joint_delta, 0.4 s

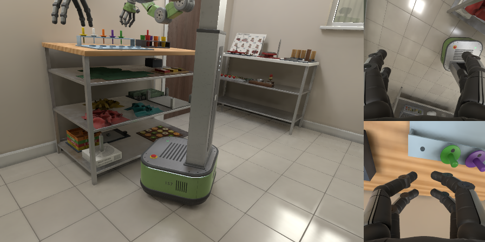R joints 15 11 41 80 122 145 31, 586 -336 1021, 33 -9 -94, 24 97 -1, 23, tips 19 -19 147, 18 19 147, -18 19 146, -18 -19 146. L joints 51 -22 90 48 113 156 153, 333 504 987, 0 0 -100, 0 -100 0, 126, tips 18 74 147, 18 -74 147, -18 -74 147, -18 74 147. Torso joints 741. Base. Camera -342 1299 962, 25 -91 -34, -95 -29 7

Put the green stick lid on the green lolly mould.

R420516446513512451604499t500500500i500500500m500500500r500500500 L500499501501500500500500 B500500500
